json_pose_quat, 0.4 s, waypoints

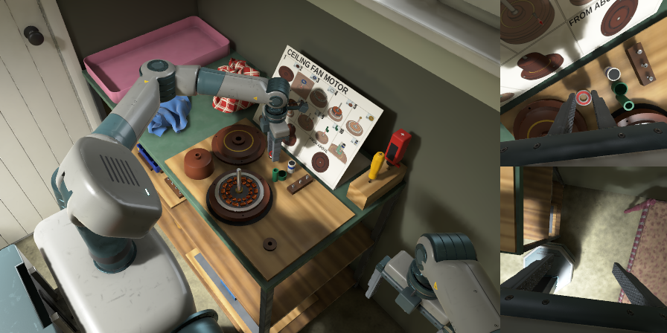R 448 -336 245, 0 0 -100, 0 -100 0, 128. L 661 289 46, 0 0 -100, -38 -93 0, 34. Base. Camera 28 -390 1075, 40 51 -76, 79 -62 0
{"right": {"position": [0.448, -0.336, 0.245], "rotation": [0.001, -1.000, 0.001, 0.001], "gripper": 0.128}, "left": {"position": [0.661, 0.289, 0.046], "rotation": [0.001, 0.982, -0.191, 0.000], "gripper": 0.034}, "base": [0.000, 0.000, 0.000]}

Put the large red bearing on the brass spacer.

{"right": {"rotation": [0.001, -1.000, 0.001, 0.000]}, "left": {"position": [0.544, 0.253, 0.164], "rotation": [-0.001, 0.988, -0.154, -0.001], "gripper": 0.025}}
